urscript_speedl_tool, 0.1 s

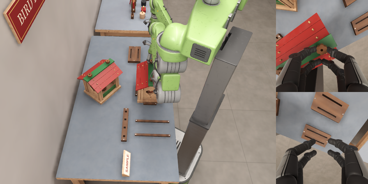R 135 1054 1408, 0 100 0, -42 0 91, 32, tips 18 -24 146, 18 24 146, -18 24 147, -18 -24 146. L 119 1024 1075, 0 100 0, 57 0 82, 21, tips 18 17 147, 18 -19 147, -18 -7 143, -18 6 143. Base. Camera 1254, 1 78 62, 100 -1 0

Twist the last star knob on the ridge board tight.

speedl(in_tool([0.000, 0.000, 0.000, 0.00, 0.00, 0.00]), a=5) # right
rq_move(189) # right
set_thumb([0.000, 0.000, 0.000]) # right
set_index([0.000, 0.000, 0.000]) # right
set_middle([0.000, 0.000, 0.000]) # right
set_ring([0.000, 0.000, 0.000]) # right
speedl(in_tool([0.000, -0.010, 0.001, 0.03, 0.03, 0.39]), a=5) # left
rq_move(244) # left
set_thumb([0.000, 0.000, 0.000]) # left
set_index([0.000, 0.000, 0.000]) # left
set_middle([0.000, 0.000, 0.000]) # left
set_ring([0.000, 0.000, 0.000]) # left
set_base([0.000, 0.000, 0.00])
